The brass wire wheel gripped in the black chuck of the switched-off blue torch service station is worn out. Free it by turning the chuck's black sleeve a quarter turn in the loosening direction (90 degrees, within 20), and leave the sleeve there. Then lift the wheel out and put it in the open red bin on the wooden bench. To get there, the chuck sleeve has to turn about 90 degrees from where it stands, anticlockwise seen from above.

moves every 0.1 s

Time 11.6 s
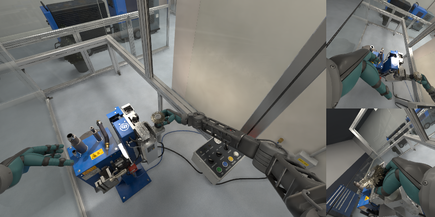C549 R495673368412525460459500591020t516521625i516568625m506545563r490543556e596630299 L426612295567564538572458444096t515512623i521394624m504394625r487393622e405622188 E464550

hold
Rt506537486i502469487
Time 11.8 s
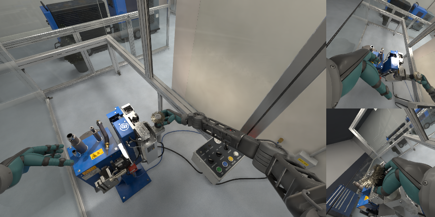C549 R495674368412525460459501591020t518522624i525567626m506545563r490543556e596630299 L426612295567564537572458444096t515512623i521394624m504394625r487393622e405622188 E464550

Rt502526492i494474490
Rt501508499i498493498
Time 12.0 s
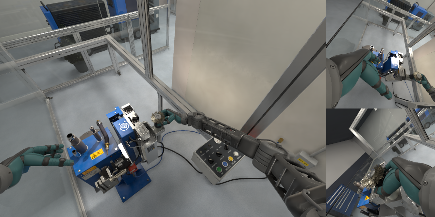C549 R494673368412524460459500591020t514521624i516567625m506545563r490543556e596629299 L426612295567564538572458444096t515512623i521394624m504394625r487393622e405622188 E464550

Rt504499500i506502500
Rt504498500i505504501
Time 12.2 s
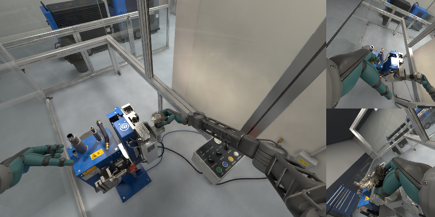C549 R495673369412525460459500591023t516519625i520568625m506545563r490543556e596630299 L426612295567564538572458444096t515512623i521394624m504394625r487393622e405623188 E464550

Rt502496500i502506501m500500501
Rt500494499i499512500m500499505r500498505
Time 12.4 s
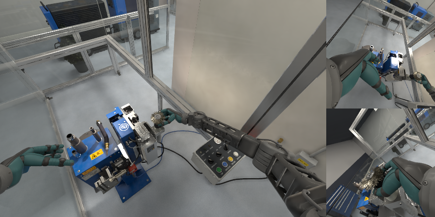C549 R495673369412525460459500591028t518515625i522571626m506545563r490543556e596629299 L426612295567564538572458444096t515512623i521394624m504394625r487393622e405623188 E464550

Rt498496499i496508500m500500506r500499505
Rm500500506r500499505
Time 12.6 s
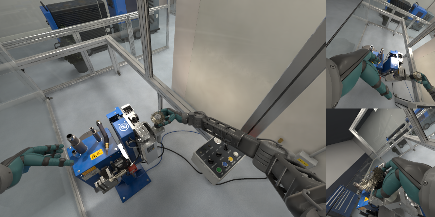C549 R496673370411525461459500591035t517512624i521579626m506544567r490542559e597629299 L426612295567564538572458444096t515512623i521394624m504394625r487393622e405623188 E464550

R501500500t498501500i496500500m500500506r500499505
R507500502501503497500t499502500i497500499m500499505r500499505
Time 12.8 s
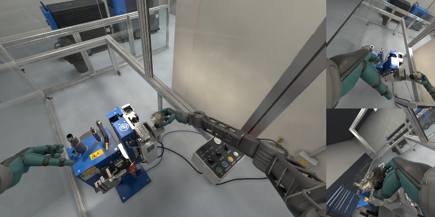C549 R496673370411525461459500591035t516512624i518579626m506544571r490541562e597629299 L426612295567564538572458444096t515512623i521394624m504394625r487393622e405623188 E464550

R514499505502506492500r500499504
R519496506503509489500i498500500
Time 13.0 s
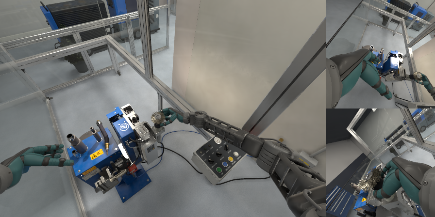C549 R498673371411530465463501593033t515513624i516579625m506543574r490541565e601627299 L426612295567564538572458444096t515512623i521394624m504394625r487393622e405623188 E464550

R519492504504510487500t500501500
R516488499504511486500
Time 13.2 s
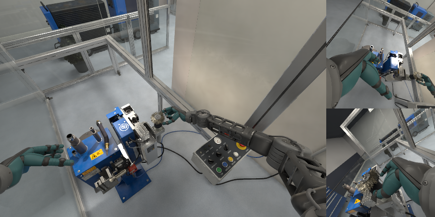C549 R503671372412539472471501596033t515513624i515579626m506543574r490540566e608622299 L426612295567564538572458444096t515512623i521394624m504394625r487393622e405623188 E464550

R513485496503510486500
R510486495502508489500
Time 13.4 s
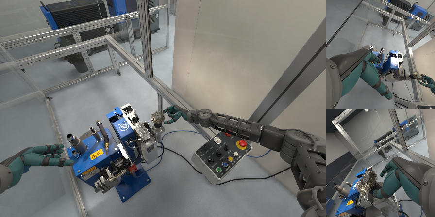C549 R505669372415549480478501598033t515514624i515579626m506543574r490540566e614611302 L426612295567564538572458444096t515512623i521394624m504394625r487393622e405623188 E464550

R508488496502507492500
R506491496502506493500
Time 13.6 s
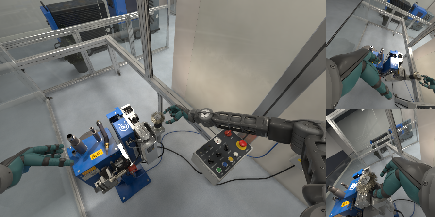C549 R507666371417554486484501599033t515514624i515579626m506543574r490540566e616602305 L426612295567564538572458444096t515512623i521394624m504394625r487393622e405623188 E464550

R508494498501504494500
R506498499500502496500
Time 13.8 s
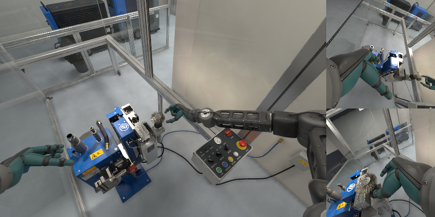C549 R509664371419558490487500599033t515514624i515579626m506543574r490540566e617595307 L426612295567564538572458444096t515512623i521394624m504394625r487393622e405623188 E464550

hold
hold
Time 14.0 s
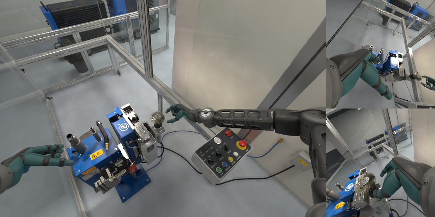C549 R510664371420559490488500599033t515514624i515579626m506543574r490540566e617593308 L426612295567564538572458444096t515512623i521394624m504394625r487393622e405623188 E464550

hold
Ri500501500m500500501
Rt499495501i501507501m500501510r500499504
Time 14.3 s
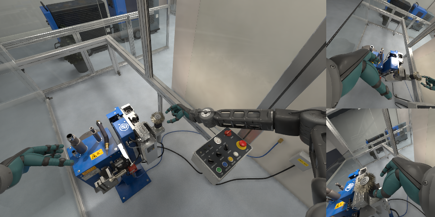C549 R510664371420559490488500599033t515514624i515579626m506543574r490540566e617593308 L426612295567564538572458444096t515512623i521394624m504394625r487393622e405623188 E464550

Rt499486502i503517501m499508530r500498521
Rt500479500i505519500m498535546r498522548
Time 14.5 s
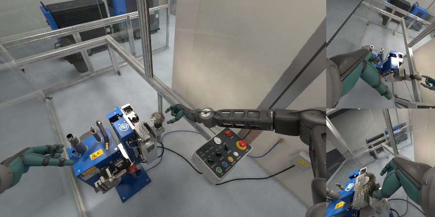C549 R510664371420559490488500599038t515511625i515584626m506543581r490539569e617593308 L426612295567564538572458444096t515512623i521394624m504394625r487393622e405623188 E464550

Rt501480498i505516498m498554538r496558550
Ri502510497m499548519r498560531
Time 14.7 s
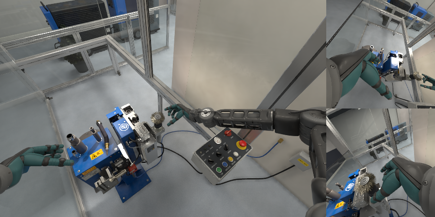C549 R509664371420559490488500599079t515493625i520600626m504574622r488561615e617593308 L426612295567564538572458444096t515512623i521394624m504394625r487393622e405623188 E464550

Ri502506498r500540507
Ri501503499m500514500r501516498
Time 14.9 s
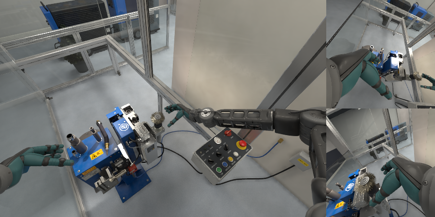C549 R509664371420559490488500599096t515488623i520605624m504599625r487597623e617593308 L426612295567564538572458444096t515512623i521394624m504394625r487393622e405623188 E464550

Rt500499500r500510499
hold
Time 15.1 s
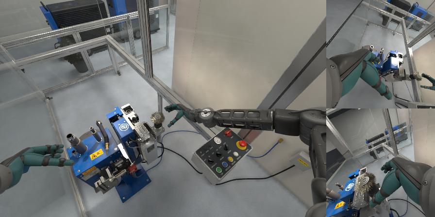C549 R509664371420559490488500599096t515488623i521606624m504605625r488604622e617593308 L426612295567564538572458444096t515512623i521394624m504394625r487393622e405623188 E464550

Rt500502501i500497501m500498500r500500499
R495499498500502499500t500505502i500495502m500498500r500497500
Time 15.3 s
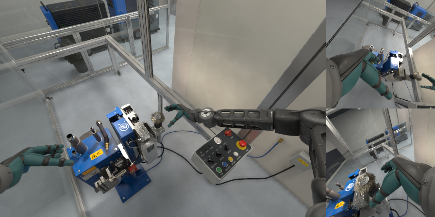C549 R509664371420559490488500599096t515487623i521606624m504606625r487607622e617593308 L426612295567564538572458444096t515512623i521394624m504394625r487393622e405623188 E464550

R490499497500504496500t500502501i500498501m500499500r500499500
R486499497500506493500t500501500m500499500r500499500
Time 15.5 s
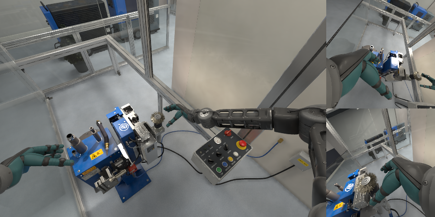C549 R508664371420560492490500599096t516490624i521603625m504604625r488604621e615591310 L426612295567564538572458444096t515512623i521394624m504394625r487393622e405623188 E464550

R486500497500506491500
R482500496500508489500r500499500
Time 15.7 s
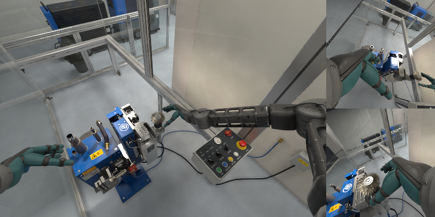C549 R504664370424565496495501600096t516491624i521603625m504603625r488603622e612588312 L426612295567564538572458444096t515512623i521394624m504394625r487393622e405623188 E464550

R477499495500510487500
R477499494500509487500
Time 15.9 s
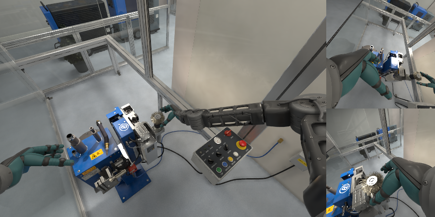C549 R500664370430572502503500600096t516491624i521603625m504603625r488603622e607587315 L426612295567564538572458444096t515512623i521394624m504394625r487393622e405623188 E464550

R481499495500508489500
R489500497500505493500
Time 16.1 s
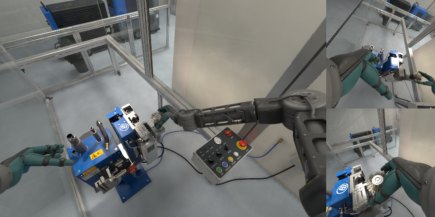C549 R496664369437577506509500600096t516491624i521603625m504603625r488603622e602586318 L426612295567564538572458444096t515512623i521394624m504394625r487393622e405623188 E464550

hold
hold
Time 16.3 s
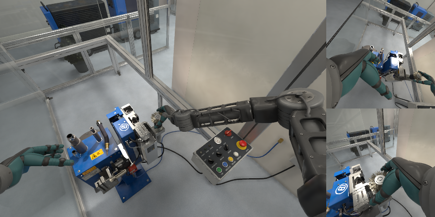C549 R495664369439579507511500599096t516491624i521603625m504603625r488603622e600586319 L426612295567564538572458444096t515512623i521394624m504394625r487393622e405623188 E464550

hold
R500498501t499506501i500497500m500496500r500495500
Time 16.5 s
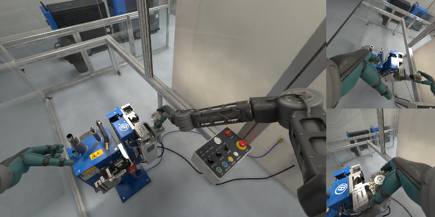C549 R495664369439579507511500599096t516491624i521603625m504603625r488603622e600586319 L426612295567564538572458444096t515512623i521394624m504394625r487393622e405623188 E464550

R500497502t499515501i500489500m500488500r500488500
Ri500488500m500488500r500488500
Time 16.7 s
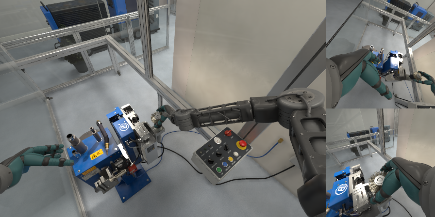C549 R495663369439579507511500599086t515497625i521598626m504598625r488598622e600586319 L426612295567564538572458444096t515512623i521394624m504394625r487393622e405623188 E464550

R500499501t500511500i500489500m500488500r500488500
Rt500510500i500489500m500488500r500488500
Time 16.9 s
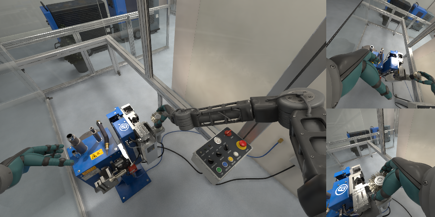C549 R495663369439579507511500599072t515504625i521590625m504591625r488590622e600586319 L426612295567564538572458444096t515512623i521394624m504394625r487393622e405623188 E464550

Rt500502500i500499500m500499500r500496500
Rt501512500i500496500m500499499
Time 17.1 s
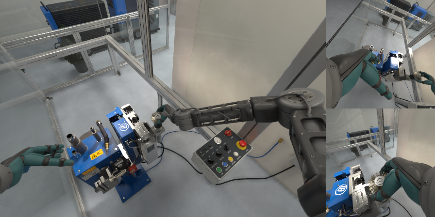C549 R495663369439579507511500599071t514503625i521589625m504589626r488583622e600586319 L426612295567564538572458444096t515512623i521394624m504394625r487393622e405623188 E464550

R500499499t502521499i499492500m500497499
R500493500t502523498i499489500m500494499
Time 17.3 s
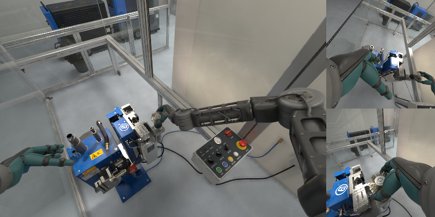C549 R495663369439579507511500599070t515506625i521590625m504591625r488585622e600586319 L426612295567564538572458444096t515512623i521394624m504394625r487393622e405623188 E464550

R500486501t501523498i499487500m500491500r500499500
R501480501i500486500r500498500
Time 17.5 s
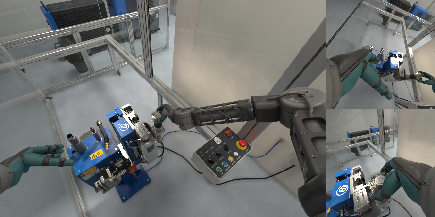C549 R495660369439579507511500599069t515506624i521590625m504591625r488585622e601585318 L426612295567564538572458444096t515512623i521394624m504394625r487393622e405623188 E464550

R502477500
R507473498500502500500m501491499
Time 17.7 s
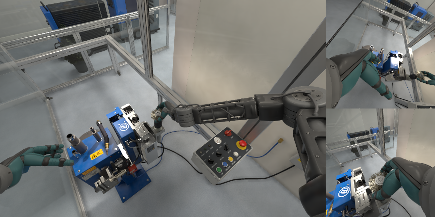C549 R495656369439579507511500599069t515506625i521590625m504591625r488584622e603583318 L426612295567564538572458444096t515512623i521394624m504394625r487393622e405623188 E464550

R515471496500505500500
R529477492500510501500
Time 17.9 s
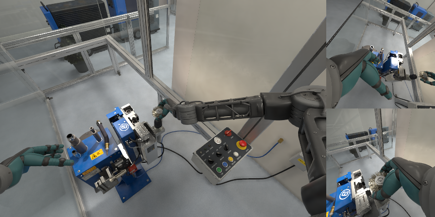C549 R498649369439579509514500599069t515506625i521590625m504591625r488584622e607581316 L426612295567564538572458444096t515512623i521394624m504394625r487393622e405623188 E464550

R541484488500515501500
R547488486500517501500
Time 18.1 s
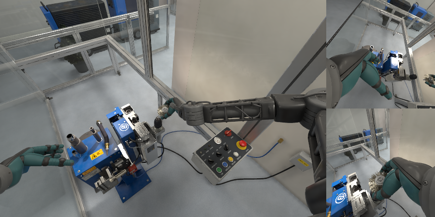C549 R507645366439578516525500597069t515506625i521590625m504591625r488584622e613580312 L426612295567564538572458444096t515512623i521394624m504394625r487393622e405623188 E464550

R547488486500518501500
R545489488500517501500
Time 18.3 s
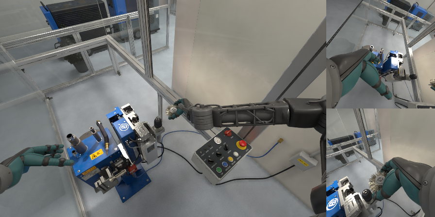C549 R517643364441577524538500593069t515506625i521590625m504591625r488584622e620580307 L426612295567564538572458444096t515512623i521394624m504394625r487393622e405623188 E464550

R540490489500515501500
R534492490500512500500
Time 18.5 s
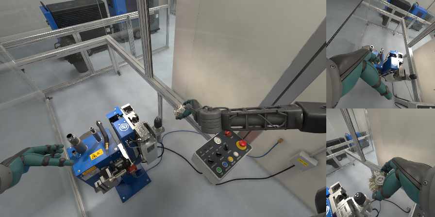C549 R526640361444577530548500588069t515506625i521590625m504591625r488584622e626579303 L426612295567564538572458444096t515512623i521394624m504394625r487393622e405623188 E464550

R526493492500510500500
R514496496
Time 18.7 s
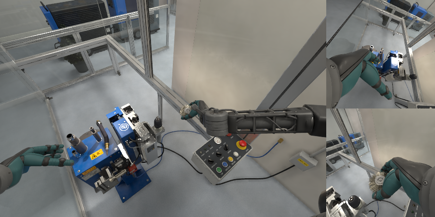C549 R532639360446577535554500584069t515506624i521590625m504591625r488584622e629579300 L426612295567564538572458444096t515512623i521394624m504394625r487393622e405623188 E464550

R504499499500502500500
hold
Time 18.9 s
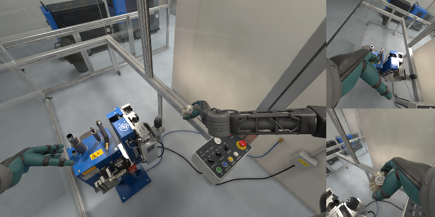C549 R533639359447577536556500583069t515506624i521590625m504591625r488584622e629579299 L426612295567564538572458444096t515512623i521394624m504394625r487393622e405623188 E464550

hold
E501500
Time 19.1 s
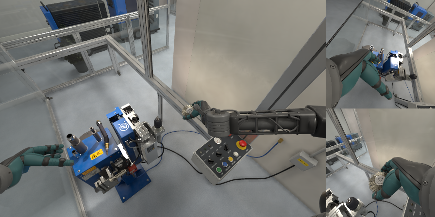C549 R533639360447577536556500583069t515506624i521590625m504591625r488584622e629579299 L426612295567564538572458444096t515512623i521394624m504394625r487393622e405623188 E464550

E513496
E536490
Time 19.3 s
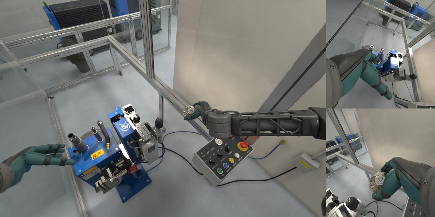C549 R536639359448577537558500582069t515506625i521590625m504591625r488584622e631579296 L428612297568564536570458442096t515512623i521394624m504394625r487393622e404623190 E465549

E566482
E597474
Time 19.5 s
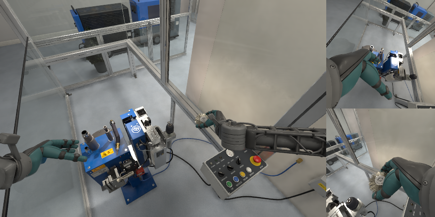C547 R554640352454577544569500572069t515506625i521590625m504591625r488584622e639579276 L438613307572564526561458433096t515512623i521394624m504394625r487393622e399623204 E473547

E624467
E645461
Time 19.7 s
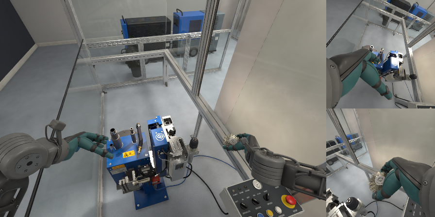C543 R585641333467577555586500551069t515506624i521590625m504591625r488584622e646581237 L461614320576564505541458419096t515512623i521394624m504394625r487393622e396625232 E489543

E659457
E664456
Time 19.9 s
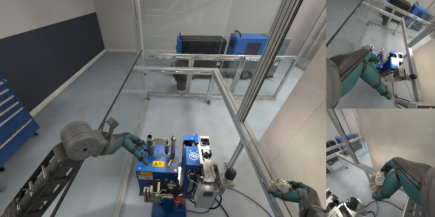C537 R615643298488577563598500519069t515506625i521590625m504591625r488584622e640583187 L494616328574564479511458410096t515512623i521394624m504394625r487393622e402627267 E509538

E661457
E649460
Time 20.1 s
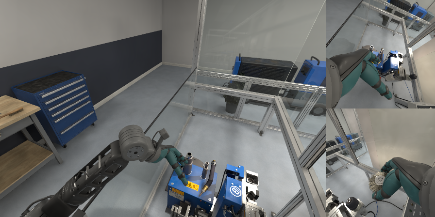C533 R629644266505577564600500493069t515506625i521590625m504591625r488584622e624584152 L520618326566564461487458410096t515512623i521394624m504394625r487393622e416628292 E524534

E630465
E605472
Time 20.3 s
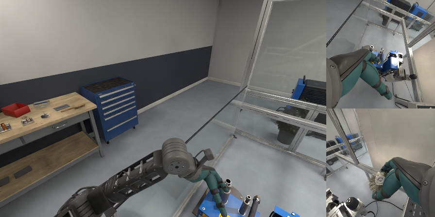C528 R633646218527577558591500458069t515506624i521590625m504591625r488584622e588586114 L553620313547564440456458421096t515512623i521394624m504394625r487393622e444630318 E545528

E574480
hold
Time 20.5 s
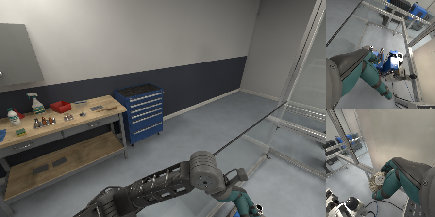C525 R630647197536577553583500444069t515506624i521590625m504591625r488584622e569587101 L566621304537564433444458429096t515512623i521394624m504394625r487393622e458631326 E554526

hold
hold
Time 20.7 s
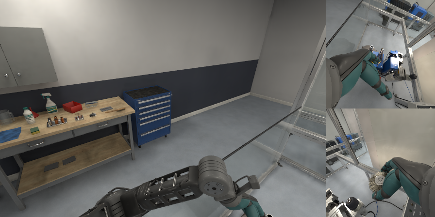C525 R629647193538577552581500441069t515506624i521590625m504591625r488584622e565587099 L568621302535564432442458430096t515512623i521394624m504394625r487393622e461631327 E556525

hold
hold
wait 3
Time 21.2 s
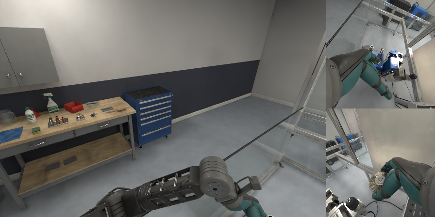C524 R628647192538577552581500441069t515506625i521590625m504591625r488584622e564587099 L569621302535564432441458431096t515512623i521394624m504394625r487393622e462631328 E556525

B500503503
B500509506
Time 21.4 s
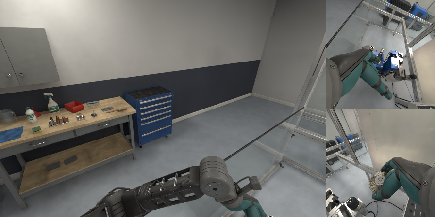C525 R628647192538577552581500441069t515506625i521590625m504591625r488584622e564587098 L569621301535564432441458431096t515512623i521394624m504394625r487393622e463631327 E556525

B500515511
B500520515
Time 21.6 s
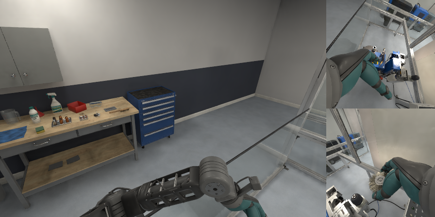C525 R628647192538577552581500441069t515506625i521590625m504591625r488584622e564587099 L569621302535564432441458431096t515512623i521394624m504394625r487393622e462631328 E556525

R500500500 B500525519
B501530522
